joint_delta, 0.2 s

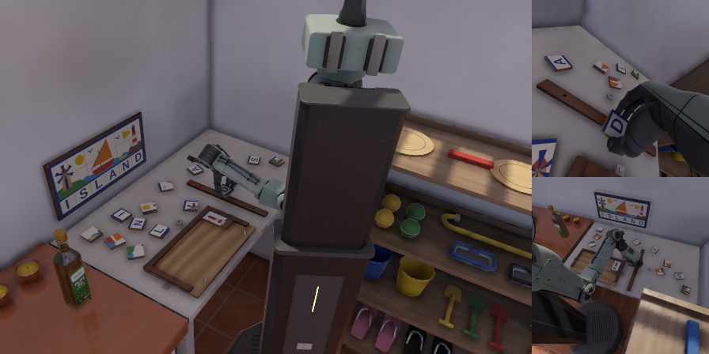R joints -57 3 98 -38 -97 83, 415 289 80, 1 0 -100, 86 -52 1, 51, tips 20 21 148, 30 91 150, 8 91 150, -13 51 67. Torso joints 755. Base. Camera -949 225 1145, 81 -6 -59, -1 -100 8

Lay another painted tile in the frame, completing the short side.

R440445561500460536485t501513498i499494499m500493499r500499501 B500500500
